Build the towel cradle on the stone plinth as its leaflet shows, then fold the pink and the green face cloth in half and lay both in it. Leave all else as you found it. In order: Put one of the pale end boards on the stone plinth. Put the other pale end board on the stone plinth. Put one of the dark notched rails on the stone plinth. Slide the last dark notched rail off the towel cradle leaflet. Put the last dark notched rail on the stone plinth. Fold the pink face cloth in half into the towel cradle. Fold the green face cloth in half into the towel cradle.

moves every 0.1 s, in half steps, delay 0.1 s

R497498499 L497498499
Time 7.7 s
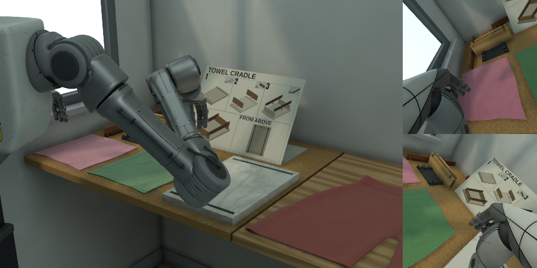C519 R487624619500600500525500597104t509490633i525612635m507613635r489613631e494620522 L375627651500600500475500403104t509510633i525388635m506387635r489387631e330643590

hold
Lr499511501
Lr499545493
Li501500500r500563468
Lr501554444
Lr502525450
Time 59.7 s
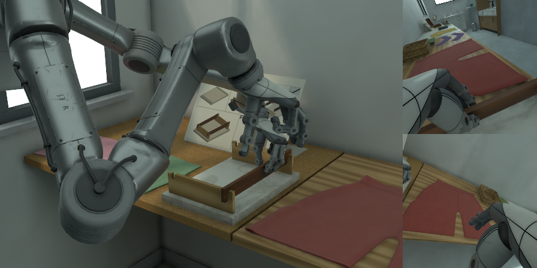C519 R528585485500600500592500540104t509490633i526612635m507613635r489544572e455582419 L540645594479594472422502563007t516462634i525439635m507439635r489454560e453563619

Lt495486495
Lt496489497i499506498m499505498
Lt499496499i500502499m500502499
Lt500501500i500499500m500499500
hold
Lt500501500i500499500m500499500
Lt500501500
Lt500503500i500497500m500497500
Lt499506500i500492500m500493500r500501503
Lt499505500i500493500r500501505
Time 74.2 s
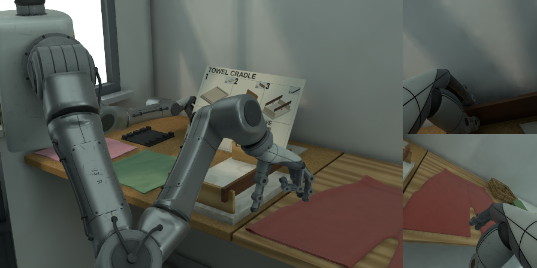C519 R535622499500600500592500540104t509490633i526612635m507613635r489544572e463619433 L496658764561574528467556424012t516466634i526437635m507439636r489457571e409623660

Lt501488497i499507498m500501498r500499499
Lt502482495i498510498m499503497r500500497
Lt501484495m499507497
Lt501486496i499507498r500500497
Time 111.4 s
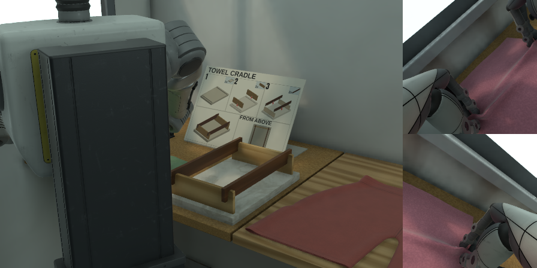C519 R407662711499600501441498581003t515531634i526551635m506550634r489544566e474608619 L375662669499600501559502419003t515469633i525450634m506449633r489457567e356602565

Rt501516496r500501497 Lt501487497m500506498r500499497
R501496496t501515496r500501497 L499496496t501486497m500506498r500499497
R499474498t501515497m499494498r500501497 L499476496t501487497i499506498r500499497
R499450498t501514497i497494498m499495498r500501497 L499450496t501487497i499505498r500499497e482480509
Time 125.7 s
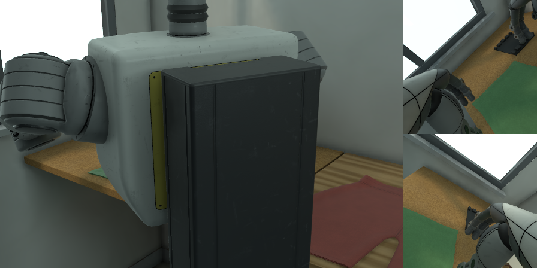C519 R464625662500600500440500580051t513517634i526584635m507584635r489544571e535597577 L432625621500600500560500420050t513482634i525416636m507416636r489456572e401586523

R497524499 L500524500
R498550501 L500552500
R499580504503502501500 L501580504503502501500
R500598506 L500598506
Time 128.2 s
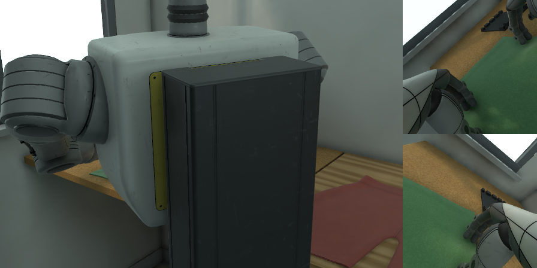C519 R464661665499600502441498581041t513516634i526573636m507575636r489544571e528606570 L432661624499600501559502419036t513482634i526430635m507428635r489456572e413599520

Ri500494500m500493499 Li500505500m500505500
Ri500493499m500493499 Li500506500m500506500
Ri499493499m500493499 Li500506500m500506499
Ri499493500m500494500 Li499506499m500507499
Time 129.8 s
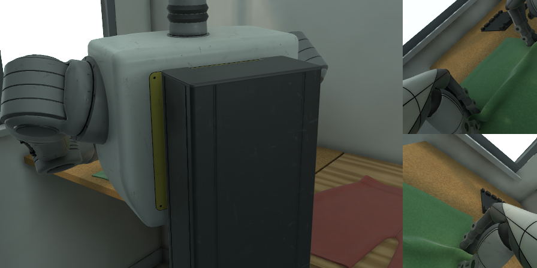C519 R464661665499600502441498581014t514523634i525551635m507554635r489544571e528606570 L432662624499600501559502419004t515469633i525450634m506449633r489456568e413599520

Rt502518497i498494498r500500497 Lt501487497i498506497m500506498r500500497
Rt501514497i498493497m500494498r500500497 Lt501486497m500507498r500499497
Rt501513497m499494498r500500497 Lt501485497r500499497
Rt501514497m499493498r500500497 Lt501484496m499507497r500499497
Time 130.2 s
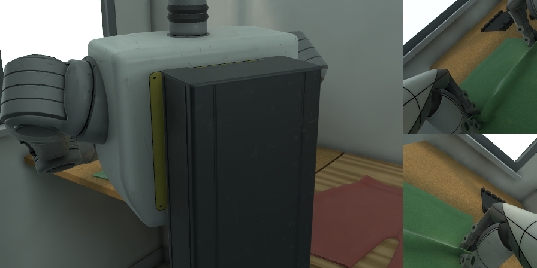C519 R464662665499600502442498581002t515531633i525549634m507550633r489544567e528606570 L432661624499600501559502419002t515469634i524452633m507450635r489455564e413599520

Rt501514497m499494498r500501497 Lt501484496r500499497
Rt501514497r500501497 Lt501484496
R499486498t501514497i498495498r500501497 L501488496t501485496m498506497r500499498
R499462498t501513497m500495497r500501497 L501464496t501486497i499504499
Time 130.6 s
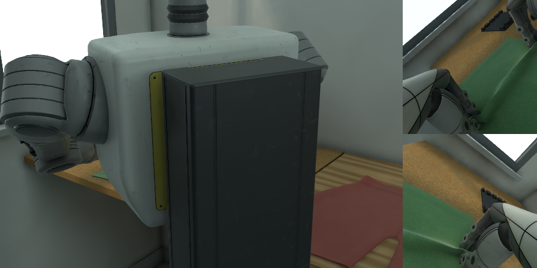C519 R464661665499600502442498581002t515531634i526550634m506549634r489545563e528606570 L432661624499600501559502419002t515469634i524452633m507450635r489454561e413599520

R499436496t501512497i498495498 L499438496t501486497r500499499
R501416496t501512497m500496498r500501498 L499418496t501487497m500505497e474466511
R501410496t501512497r500501499 L499410496t501488497i498505498
R499406496t501511497 L499406498t501488497
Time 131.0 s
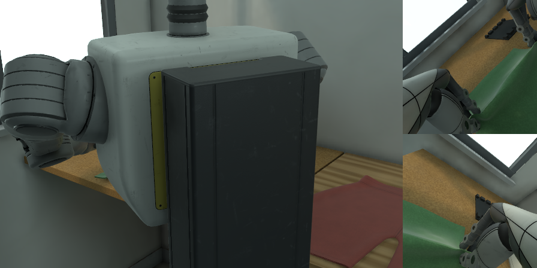C519 R464646665499600502442498581002t515531634i525550634m507549634r489546560e531604573 L432646623499600502559502419002t515468634i526450634m507450635r489453560e407594521

R499408498t501511497 L499408498t501488497
R499408498t501511497i498496498 L499408498t501488497
R499416496t501511497 L499418498t501488497
R499428496t501511498 L501432496t501488497e492464513
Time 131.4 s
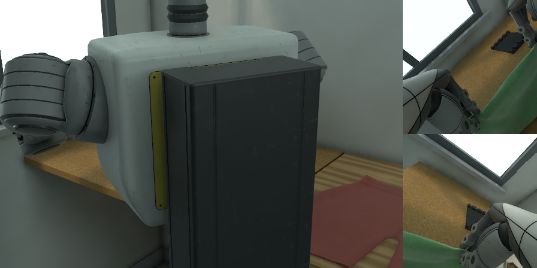C519 R464628665499600502442498581002t515531634i525549634m507549634r489546560e533598576 L432628624499600502559502419002t515468634i525450634m507450635r489453560e404587524

R501454496t501511498 L499454496t501488497
R499478498t501512497 Lt501488497
Rt501512497 L499494498t501488497
Rt501512497 Lt501488497
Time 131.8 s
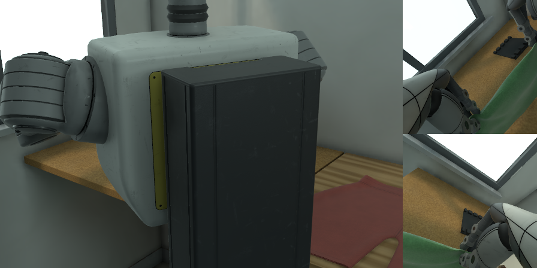C519 R464623665499600502442498581002t515531634i524549634m507549635r489546560e533596578 L432623624499600501559502419002t515468634i525450634m507450635r489453560e403584525

Rt501512497 Lt501488497
Rt501512497 Lt501488497
Rt501512497 Lt501488497
Rt501512497 Lt501488497
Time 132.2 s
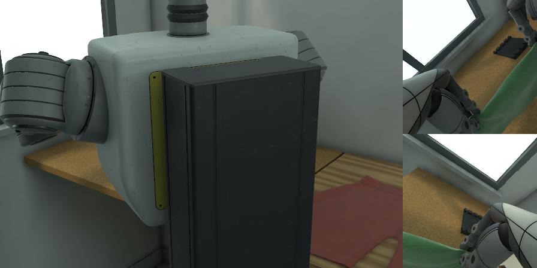C519 R464623665499600502442498581002t515531634i524549634m507549635r489546560e533596578 L432623624499600501559502419002t515468634i525450634m507450635r489453560e403584525

Rt501512497 Lt501488497
Rt501512497 Lt501488497
Rt501512497 Lt501488497
Rt501512497 Lt501488497
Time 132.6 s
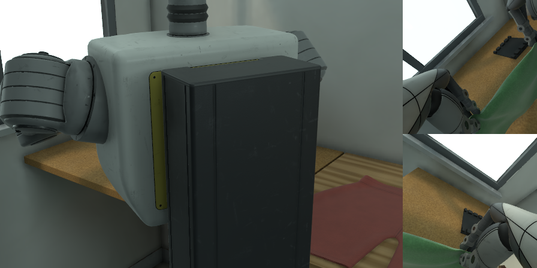C519 R464623665499600502442498581002t515531634i524549634m507549635r489546560e533596578 L432623624499600501559502419002t515468634i525450634m507450635r489453560e403584525

Rt501512497 Lt501488497
Rt501512497 Lt501488497
Rt501512497 Lt501488497
Rt501512497 Lt501488497
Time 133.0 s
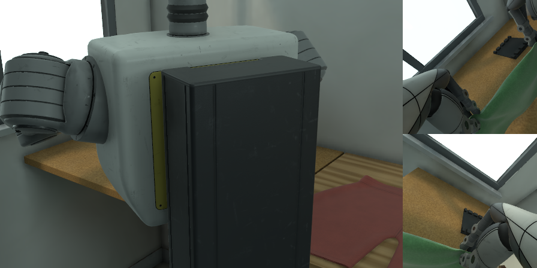C519 R464623665499600502442498581002t515531634i524549634m507549635r489546560e533596578 L432623624499600501559502419002t515468634i525450634m507450635r489453560e403584525

Rt501512497 Lt501488497
Rt501512497 Lt501488497
Rt501512497 Lt501488497 B499499500
Rt501512497 Lt501488497 B492496500
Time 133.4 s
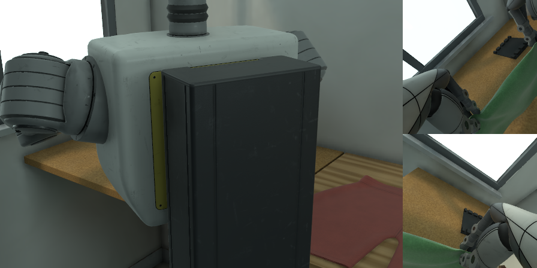C519 R464623665499600502442498581002t515531634i524549634m507549635r489546560e533596578 L432623624499600501559502419002t515468634i525450634m507450635r489453560e403584525

Rt501512497 Lt501488497 B481491500
Rt501512497 Lt501488497 B468485500
Rt501512497 Lt501488497 B457479500
Rt501512497 Lt501488497 B449474499
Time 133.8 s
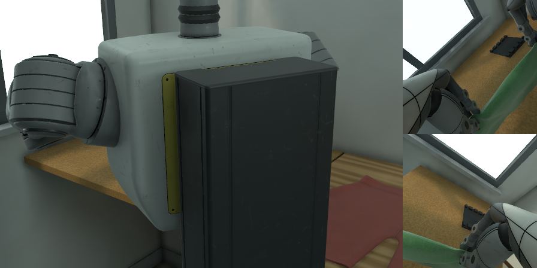C519 R474623657499600502442498581002t515531634i524549634m507549635r489546560e544596569 L442623616499600501559501419002t515468634i525450634m507450635r489453560e413584517

Rt501512497 Lt501488497 B444472499
Rt501512497 Lt501488497 B442471500
Rt501512497 Lt501488497 B442471500
Rt501512497 Lt501488497 B445473499
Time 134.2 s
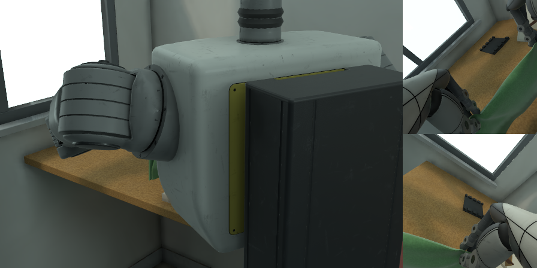C519 R496623641499600502442498581002t515531634i524549634m507549635r489546560e565596554 L465623600499600501559502419002t515468634i525450634m507450635r489453560e435584501

Rt501512497 Lt501488497 B452477499
Rt501512497 Lt501488497 B461481500
Rt501512497 Lt501488497 B472486500
Rt501512497 Lt501488497 B484492500
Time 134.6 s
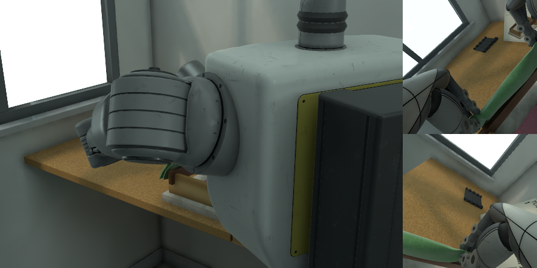C519 R511622630499600502442498581002t515531634i524549634m507549635r489546560e579596543 L480622588499600501559502419002t515468634i525450634m507450635r489453560e450584490

Rt501512497 Lt501488497
Rt501512497 Lt501488497
Rt501512497 Lt501488497
Rt501512497 Lt501488497
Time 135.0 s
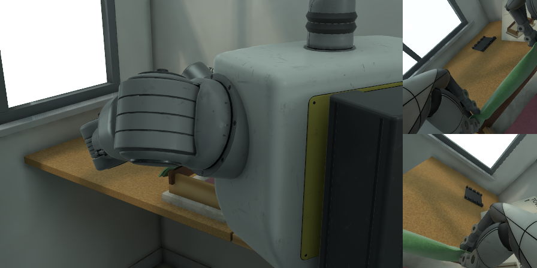C519 R512623630499600502442498581002t515531634i524549634m507549635r489546560e581596542 L480623588499600501559501419002t515468634i525450634m507450635r489453560e451584489

Rt501512497 Lt501488497
Rt501512497 Lt501488497
Rt501512497 Lt501488497
Rt501512497 Lt501488497
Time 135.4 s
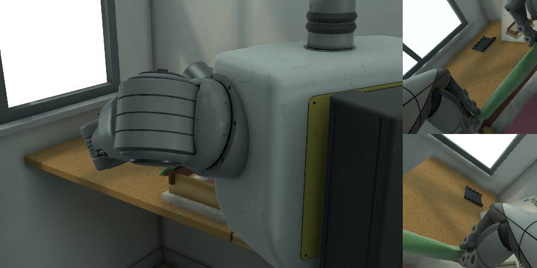C519 R513623629499600502442498581002t515531634i524549634m507549635r489546560e581596542 L481623588499600501559502419002t515468634i525450634m507450635r489453560e451584489

Rt501512497 Lt501488497
Rt501512497 Lt501488497
Rt501512497 Lt501488497
Rt501512497 Lt501488497
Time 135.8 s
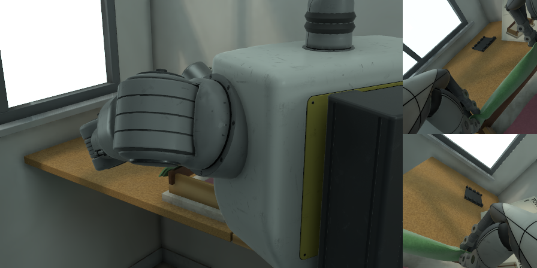C519 R512623629499600502442498581002t515531634i524549634m507549635r489546560e581596542 L481623588499600501559502419002t515468634i525450634m507450635r489453560e451584489

Rt501512497 Lt501488497
R502500495t501512497 L501500496t501488497
R518512491497500497500t501512497 L516514492497500497500t501488497
R536528487495500493500t501512497 L534530488495500493500t501488497
R550540484493498492500t501512497 L548542487495500491500t501488497
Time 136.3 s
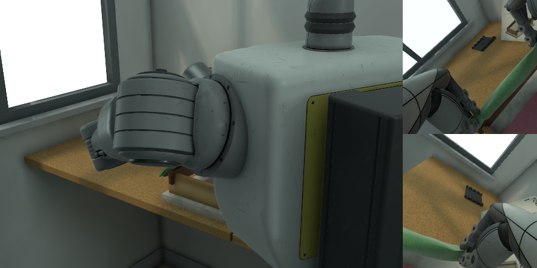C519 R515625628500600500442500581002t515531634i524549634m507549635r489546560e583597541 L483625587500600500559500419002t515469634i525450634m507450635r489453560e453585489

R555546482492498490500t501512497 L556546484493498492500t501488497
R558548483492498490500t501512497 L555548482492498490500t501488497
R555548482492500490500t501512497 L555548482492500490500t501488497
R548544480490500491500t501512497 L547546483491500488500t501488497
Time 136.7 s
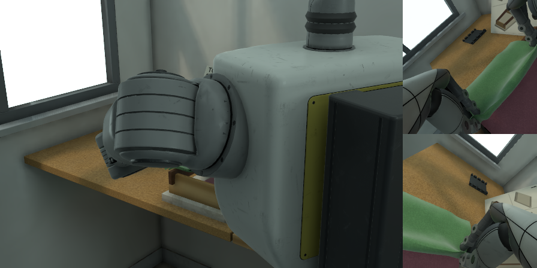C519 R527635625507600495441508580002t515531634i524548634m507549635r489546560e591601539 L494635584507600495559492420002t515469634i525450634m507450635r489453560e461590489

R542542481490500489500t501512497 L540542481491500488500t501488497
R536536481491500488500t501512497 L531536480491500488500t501488497
R529532481491500488500t501512497 L527532482491500488500t501488497
R523528481491500488500t501512497 L523530481492500490500t501488497e513506500
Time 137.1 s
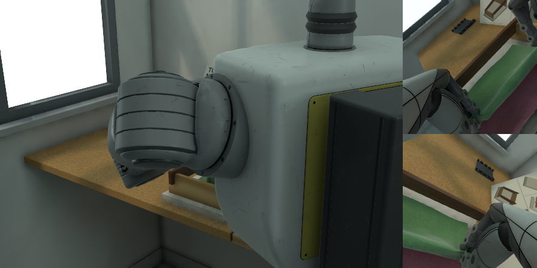C519 R535644621514598489442518580002t515531634i524548633m507549634r489546560e594604537 L503644581515598488558482421002t515469634i525450634m507450635r489453560e465594488

R520524484491500488500t501512497 L517524483494500489500t501488497
R510514488t501512497 L509514488t501488497
Rt501512497 Lt501488497
R501498496t501512497 L501498496t501488497
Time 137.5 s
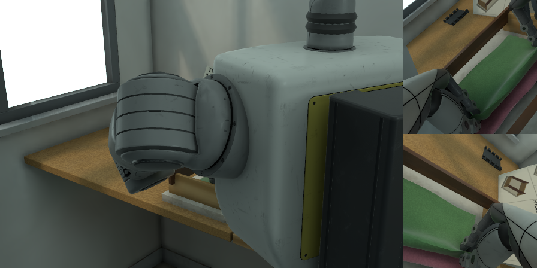C519 R539648619520597484443525579002t515530634i524548633m507549634r489546560e594604537 L506648578520597484557476421002t515469634i525450634m507450635r489453560e466596487

Rt501512497 Lt501488497
Rt501512497 Lt501488497
Rt501512497 Lt501488497
Rt501511497i500499500m499499499r500500501 Lt501489497i499502499m499502498r500500501
Rt501507498i502510503m500508500r500499505 Lt500494498i501493501m500493500r500502505
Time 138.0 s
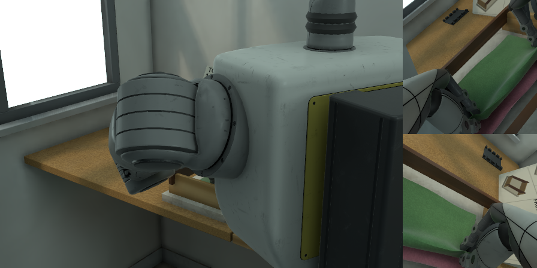C519 R539648619520597484443525579002t515530634i524548633m507549634r489546560e594604537 L506648578520597484557476421002t515469634i525450634m507450635r489453560e466596487

Rt500502500i502516503m500515501r500500507 Lt500499500i502484502m500485501r500503508
Rt500499500i501517501m500518501r500498509 Lt500501500i501480501m500485500r500500507
Ri500517499m500516501r500498507 Li500482499m500485501r500501506
Ri500510499m500508500r500498504 Li499491499m500492500
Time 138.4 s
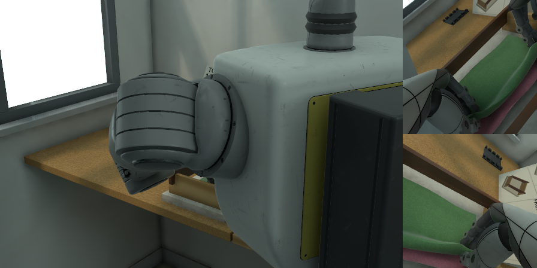C519 R539648619520597484443525579016t516532634i526563636m507565635r489545569e594604537 L506648578520597484557476421017t515468634i526435636m507435635r489455568e466596487

Rm500503500
Lm500499500
R497486499501500502500 L497486499501500502500
R492466503504500505500 L494464502504500505500
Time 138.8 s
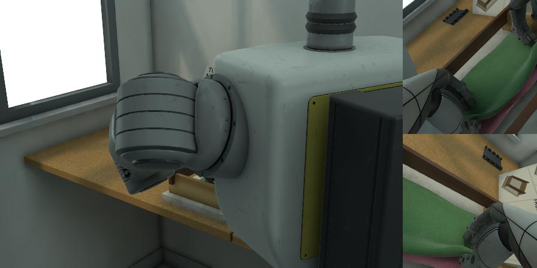C519 R539648619520597484443525579024t515530634i526571635m507571635r489543571e594604537 L506648578520597484557476421024t515470634i525429635m507429635r489457571e466595488

R489444506507500508500 L489442504507500508500
R487430505508500510500 L485428505509500512500
R485420505509500512500t499496500i500504500m500504500 L484420504509500512500t499504500i500496500m500496500
R486416503509500512500t499493500i500507500m500507500 L482414498509500512500t499507500i500492500m500492500
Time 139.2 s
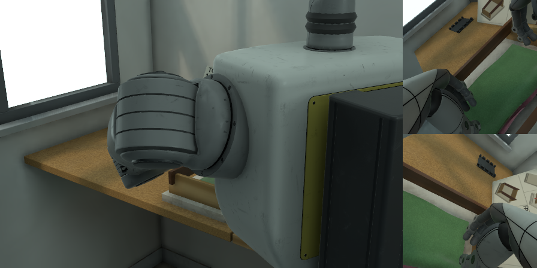C519 R536637621514598489442518580024t515530634i526571635m507571635r489543571e596601538 L504636580514598489558483420025t515470634i525429635m507429635r489457571e463591489

R487410500509500512500t498490500i500510500m500510500 L479412488509500512500t498510500i500489500m500489500e474466509
R488406496509500512500t498490500i500510500m500510500 L476408481509500512500t498510500i500490500m500490500e459452510
R490402495509500512500 L474404475508500510500e443428512
R489404493508500510500 L473406472505500509500e437406514
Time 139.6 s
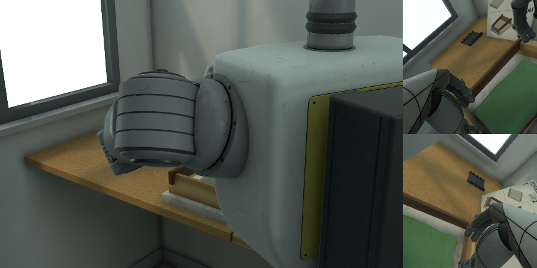C519 R534619621506600495441507580047t513519634i526583635m507582635r489543571e597598540 L499618578506600496559494420048t513481634i525417635m507417635r489457571e454581491

R492416495507500508500 L476418475505500509500e446412509
R494438494505500507500 L482438479503500508500e470442505
R496460495 L489462487e488472502
L497482492
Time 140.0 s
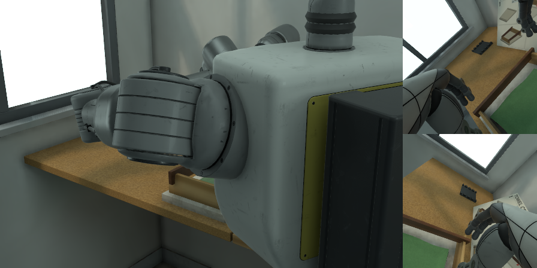C519 R532604621500600500441500581051t513517634i526584635m507584635r489543571e598594542 L495603574500600501559501420051t513483634i525415635m507416635r489457571e446569492

hold
L499498496500500500500
hold
L499498496
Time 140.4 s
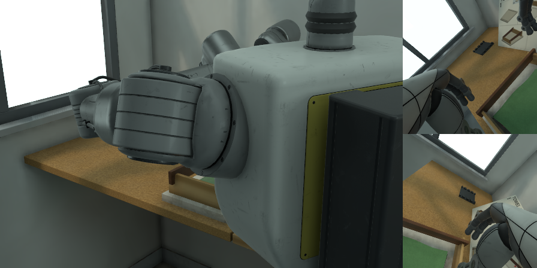C519 R532603621500600500441500581051t513517634i526584635m507584635r489543571e597593543 L494603574500600500559500420051t513483634i525415635m507416635r489457571e445569492

hold
hold
hold
hold
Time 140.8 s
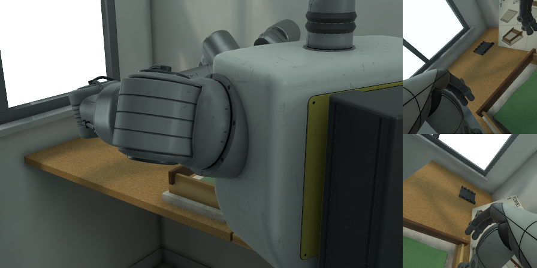C519 R532603621500600500441500581051t513517634i526584635m507584635r489543571e597594543 L494603574500600500559500420051t513483634i525415635m507416635r489457571e446569492

hold
hold
hold
hold
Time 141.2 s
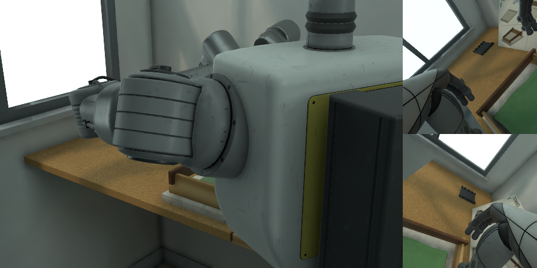C519 R532603621500600500441500581051t513517634i526584635m507584635r489543571e597594543 L494602574500600500559500420051t513483634i525415635m507416635r489457571e446569492

done
